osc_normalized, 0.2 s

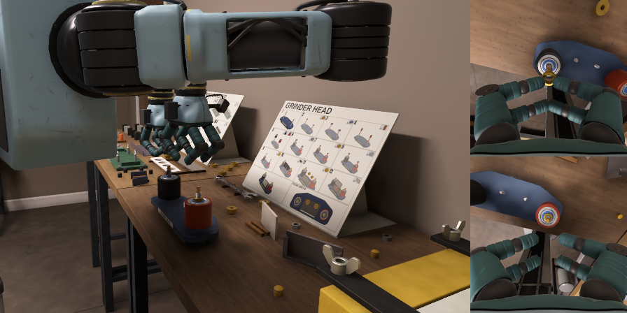R 269 -91 165, 0 0 -100, 2 -100 0, 23, tips 19 -20 109, 19 20 109, -19 20 109, -19 -19 109. L 319 97 134, 0 0 -100, 2 -100 0, 8, tips 19 12 109, 19 -12 109, -19 -6 107, -19 6 107. Base. Camera -129 -654 334, 66 72 -21, 74 -67 3

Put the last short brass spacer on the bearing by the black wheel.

[0.000, 0.000, 0.000, 0.000, 0.000, 0.000, 0.58, 0.000, 0.000, 0.000, 0.000, 0.000, 0.000, 0.000, 0.000, 0.000, 0.000, 0.000, 0.000, 0.000, -0.005, -0.056, -0.007, 0.000, 0.000, 1.00, 0.000, 0.000, 0.000, 0.000, 0.000, 0.000, 0.000, 0.000, 0.000, 0.000, 0.000, 0.000, 0.000, 0.000, 0.000]
